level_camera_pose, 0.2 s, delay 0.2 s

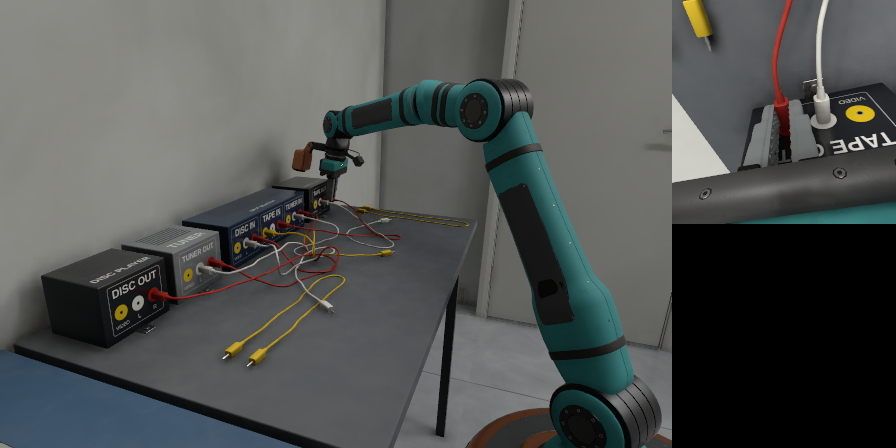R -15 338 1391, -12 99 5, -37 0 -93, 12. Camera 1198, 0 29 96, 100 -1 0
R496585598488599505463500407012

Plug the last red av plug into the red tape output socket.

R495585598487599505463500407000
